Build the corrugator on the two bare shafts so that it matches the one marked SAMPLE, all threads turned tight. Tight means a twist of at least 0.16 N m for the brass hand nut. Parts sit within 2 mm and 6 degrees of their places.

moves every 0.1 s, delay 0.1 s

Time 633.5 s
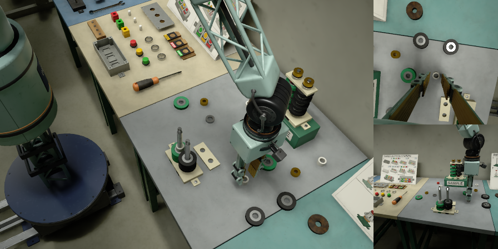C553 R549728372500600500413500451040e484549398

hold
hold
hold
R500506499
R501513498
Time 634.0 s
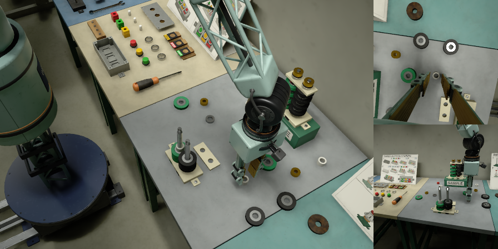C553 R549728372500600500413500451040e484549398

R501516498
R500514499
R499508500
hold
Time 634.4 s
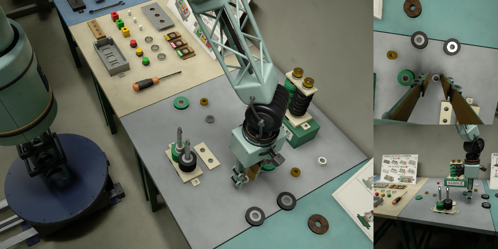C553 R549734371500600500413500451040e486553397

hold
R500499500500500500476
hold
hold
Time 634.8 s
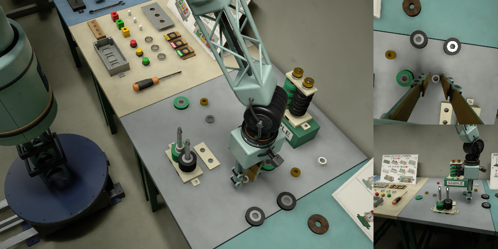C553 R549734371500600500413500451040e486553397

hold
hold
hold
hold
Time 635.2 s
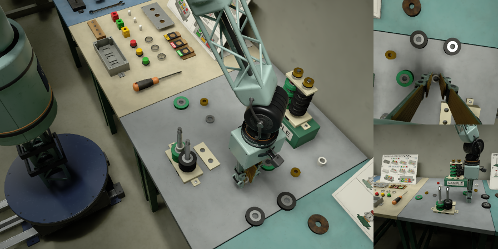C553 R549734371500600500413500451025e486553397

hold
R500492500
R498482501
R491468503499500501500
R483460504499500502500
R475455506499500503500
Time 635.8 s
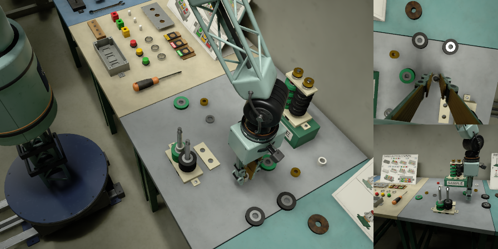C553 R547725372500600499413500451025e481543400

R471455507499500504500
R468457508499500505500
R466458509499500506500
R464461509499500506500
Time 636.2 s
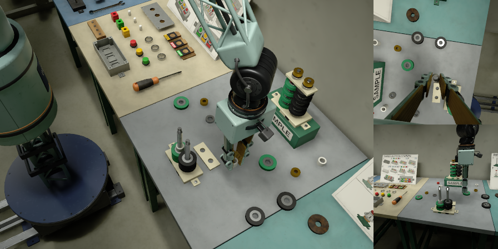C553 R535707375498600497413497451025e470526405

R463463510499500506500
R461466510498501506500
R459470510498500506500
R460481510499500505500
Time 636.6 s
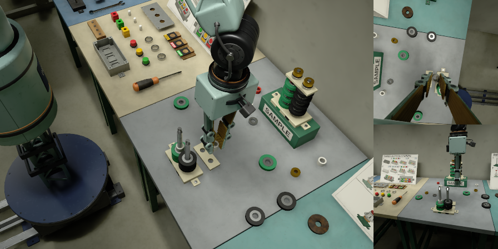C553 R520692379493600494413492452025e459511411

R465493509500500505500
R476503506
R487507503
R495506501
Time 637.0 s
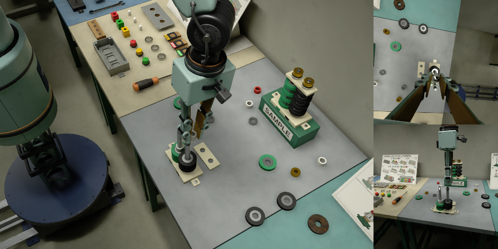C553 R507689382490599494413488451025e455507412

hold
hold
hold
R500508500
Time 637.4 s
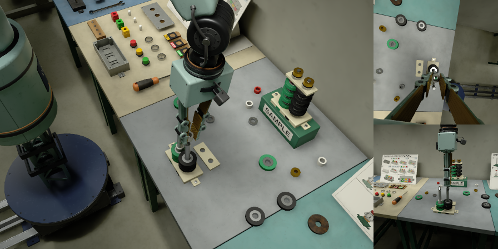C553 R506690382488599494414487451025e456508412

R500515500
R501517499
R500511500
R500507500
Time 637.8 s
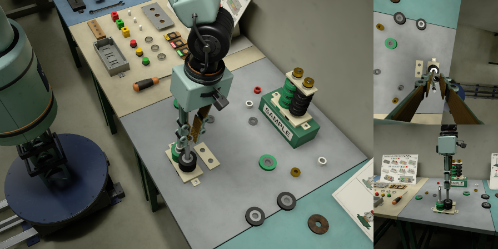C553 R506695382488599494414486451025e459512410

R500504500
R499503499
R498501498500500499500
R497502499501500497500
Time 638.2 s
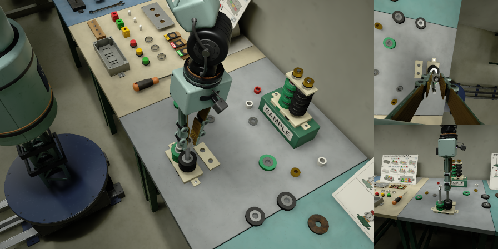C553 R506697382488599494414487451025e459512410

R497503499503500494500
R498508500505500492500
R499513499505500492500
R500523499
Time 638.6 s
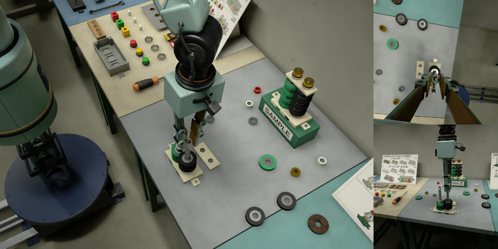C553 R505699382497600498413497451025e456511406

R500529499
R500532500
R500528500
R500520500
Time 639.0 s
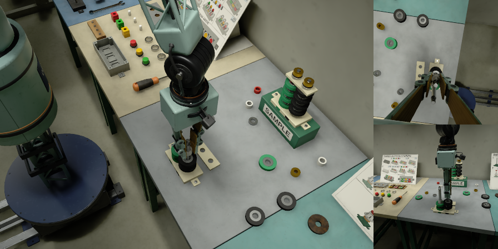C553 R505711382499600500413499451025e463519402

R500512500500500499514
R500505500
hold
hold
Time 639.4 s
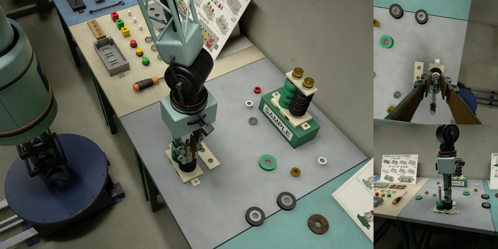C553 R506715381500600500413500451038e465522401

hold
hold
hold
R500491500
R500481500500500500531
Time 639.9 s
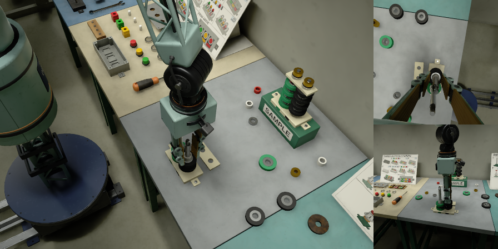C553 R505715381500600500413500451039e464521401

R499465500
R500454501
R500448501
R500449505
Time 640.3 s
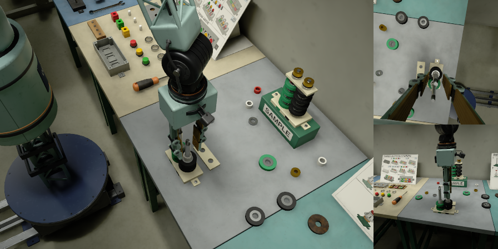C553 R505700382501600499413501451062e454509406

R499460515
R497473529
R496490542
R496501550
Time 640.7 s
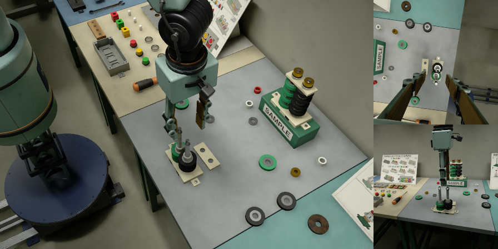C553 R505685389501600499413501451070e447500415

R495512554
R496517553
R496522551
R496525549
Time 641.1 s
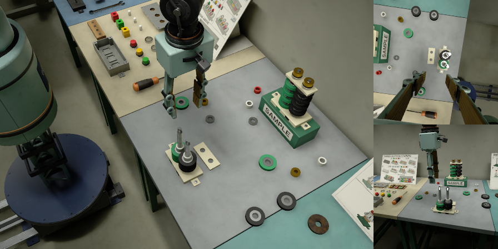C553 R503690411500600498413500451070e452501428

R496528547
R495530546
R496532545502500500500
R496535543
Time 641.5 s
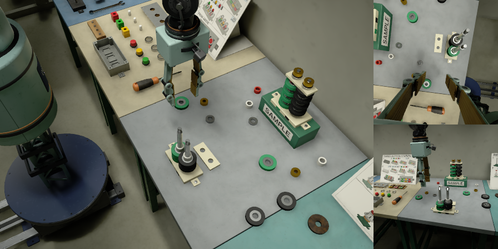C553 R501702430500600498413499451070e462508439

R496538540
R497540536
R497539527
R498535519
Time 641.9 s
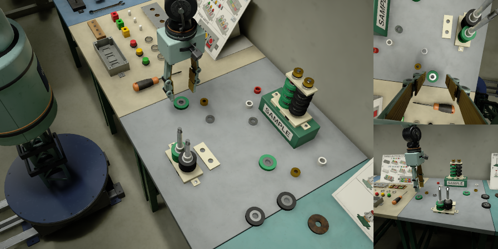C553 R500717446500600499413499451070e474520449

R499527510
R500517505
R500507501
R499503500
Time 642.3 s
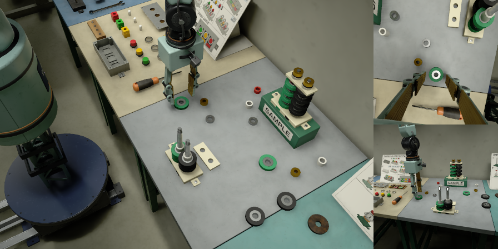C553 R500727450500600500413499451070e480526451

hold
hold
R501506498
R501513497
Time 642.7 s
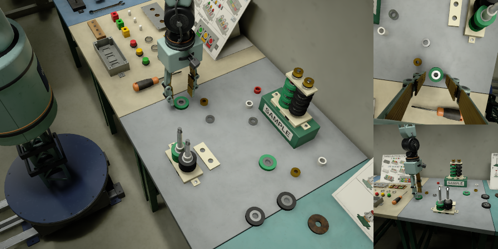C553 R500728450500600500413500451070e481527450

R501516497
R500513499
R500507500
hold
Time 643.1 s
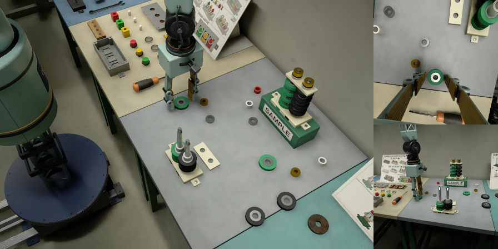C553 R500733449500600500413500451070e484532450

R500500501
R500500500500500500476
hold
hold
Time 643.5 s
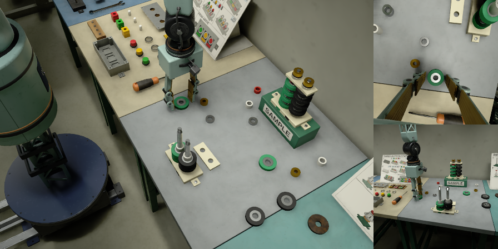C553 R500734449500600500413500451070e484532450

hold
hold
hold
hold
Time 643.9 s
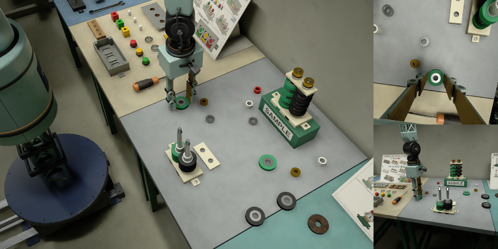C553 R500734449500600500413500451054e484532450

hold
R500490499
R500479496
R500464486500500501500
R500457474499500502500
R500454465499500504500
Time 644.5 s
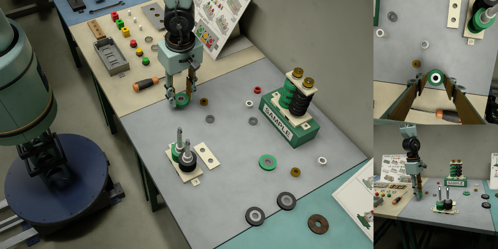C553 R500724446500600500413500451054e476521446

R501455460498501504500
R501459457497501504500
R501460455497500504500
R501463453497500504500
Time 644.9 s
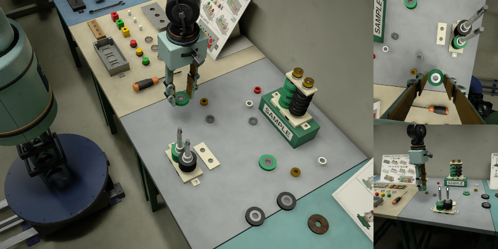C553 R500705429496600499413496451054e463509435

R502465451497500504500
R501468449497500504500
R501473447497500504500
R501483449497500503500
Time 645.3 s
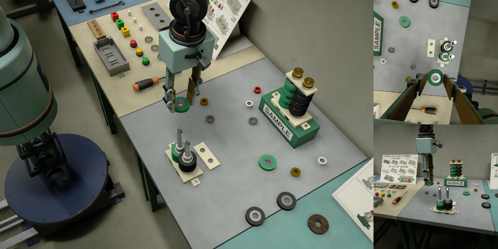C553 R500691409492600497413491451054e453502425

R501494455496500503500
R501503468
R500507482
R500506492
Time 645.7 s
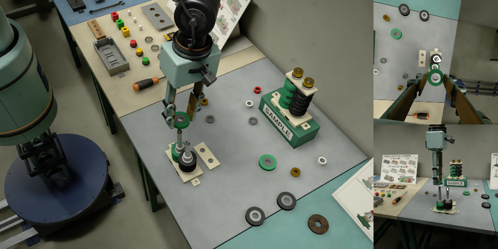C553 R501689393489599495413488452054e453504418

R500503498
hold
hold
R500508500
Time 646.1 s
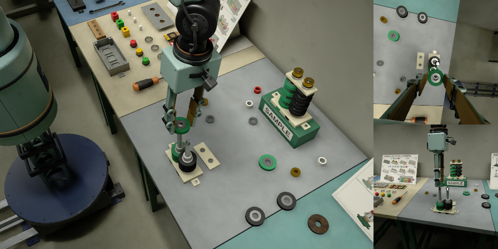C553 R501690392489599493414487452054e454505418

R500515500
R500516499
R500511500
R500506500
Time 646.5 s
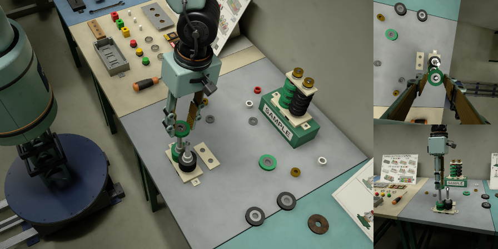C553 R501695392488599494414486452054e457508416

R499504500
R498502499
R497501498
R498502499502500497500
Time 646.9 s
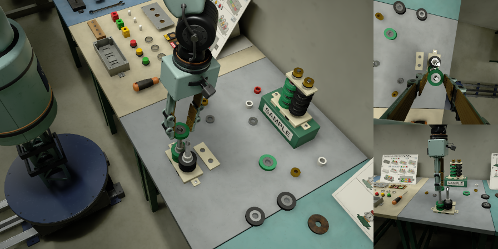C553 R500697392489599493413487452054e458508416

R498503499504500495500
R498507500505500493500
R499513499505500493500
R499522499503500495500
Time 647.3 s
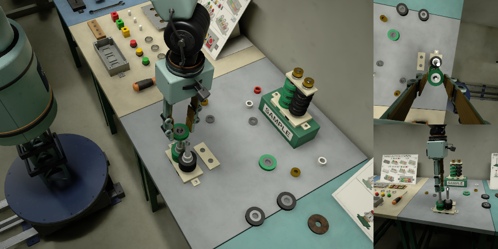C553 R500699392497600498413496451054e456508412

R500528499
R500529500
R500527500
R500519500
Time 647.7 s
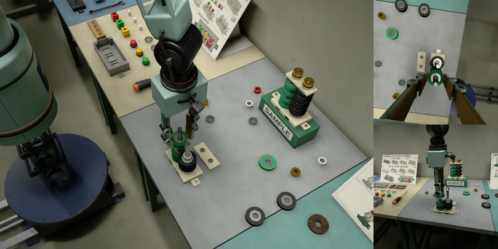C553 R500710392499600500413500451054e462516407

R500512500500500499514
hold
R500502500
hold
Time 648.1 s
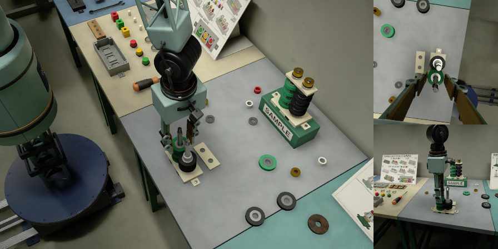C553 R500715392500600500413500451069e464518406

hold
hold
R500491500
R500480500500500500471
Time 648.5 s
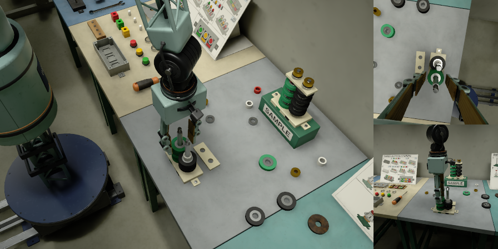C553 R500714392500600500413500451069e464518407

R499463500
R500452500
R501445501
R503444503
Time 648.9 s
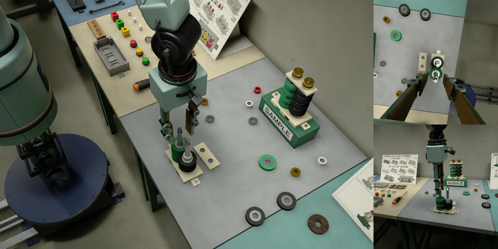C553 R500696392501600500413501451040e452505412

R510449510
R519455518
R530467528
R537478534
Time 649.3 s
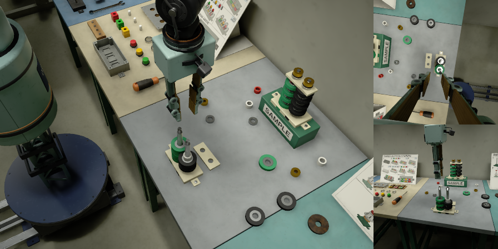C553 R507677398501600500413501451040e443495421

R541491538
R541500540
R541509540
R541514539
